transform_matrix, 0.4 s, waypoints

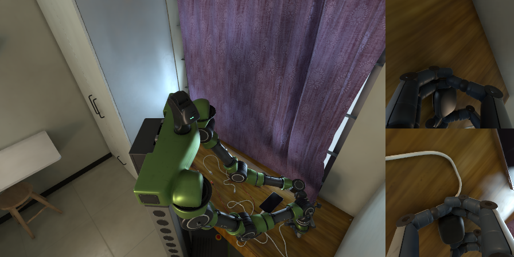R 592 13 4, -6 34 -94, -14 93 34, 0, tips 0 -5 128, 12 0 127, -12 11 133. L 686 15 20, 31 -39 -86, 6 -90 43, 0, tips 0 3 125, 12 -3 130, -12 -2 131. Base. Camera 192 -611 1279, -15 76 -64, 99 11 -9
right matrix: -0.988 -0.141 -0.062 0.592 -0.154 0.929 0.336 0.013 0.011 0.342 -0.940 0.004; gripper: 0.000; thumb: 0.000 -0.005 0.128; index: 0.012 0.000 0.127; middle: -0.012 0.011 0.133
left matrix: 0.949 0.059 0.310 0.686 0.185 -0.900 -0.395 0.015 0.256 0.432 -0.865 0.020; gripper: 0.000; thumb: 0.000 0.003 0.125; index: 0.012 -0.003 0.130; middle: -0.012 -0.002 0.131
base: 0.000 0.000 0.000

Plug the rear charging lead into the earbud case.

right matrix: -0.989 -0.137 -0.049 0.602 -0.145 0.927 0.346 0.014 -0.001 0.349 -0.937 0.009; thumb: 0.000 0.009 0.118; index: 0.012 -0.005 0.124; middle: -0.012 -0.008 0.122
left matrix: 0.952 0.067 0.299 0.677 0.188 -0.898 -0.397 0.014 0.242 0.434 -0.868 0.014; thumb: 0.000 0.007 0.127; index: 0.012 -0.006 0.130; middle: -0.012 -0.003 0.130
